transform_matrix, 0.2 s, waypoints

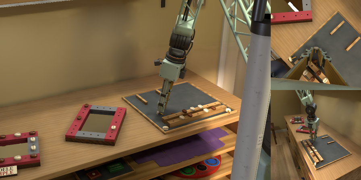R 837 -144 840, 15 13 -98, 63 -78 -1, 24. Camera -496 745 1681, 79 -44 -43, -48 -88 1
matrix: 0.763 0.630 0.148 0.837 0.616 -0.777 0.132 -0.144 0.198 -0.009 -0.980 0.840; gripper: 0.024

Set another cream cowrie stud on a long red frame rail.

matrix: 0.761 0.649 0.014 0.852 0.649 -0.761 0.014 -0.133 0.019 -0.002 -1.000 0.844; gripper: 0.036
